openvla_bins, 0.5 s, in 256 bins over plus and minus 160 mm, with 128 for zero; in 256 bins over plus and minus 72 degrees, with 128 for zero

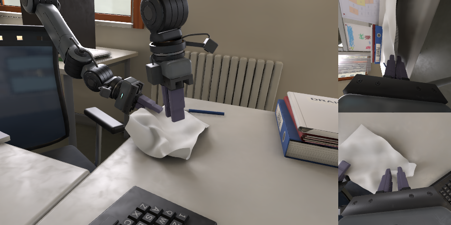R 12 1 552, 10 89 44, 44 36 -83, 18. L -36 -3 744, 86 49 -15, -39 81 44, 6. Base. Camera 291, 7 -93 -36

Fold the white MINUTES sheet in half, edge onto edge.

112 162 170 126 125 131 50 128 128 128 128 128 128 0 128 128 128
